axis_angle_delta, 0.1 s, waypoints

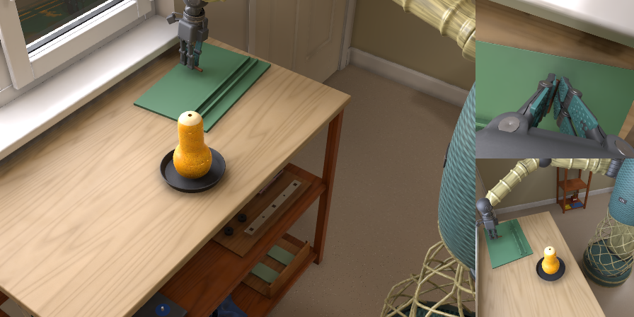R 1008 -355 54, 12 5 -99, -24 -97 -8, 9. Camera 231 1165 1195, 28 -68 -67, -93 -38 0

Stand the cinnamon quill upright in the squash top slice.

position: -1.3 3.8 2.6; rotation: 0.39 -0.72 0.57 13.6; gripper: 0.0
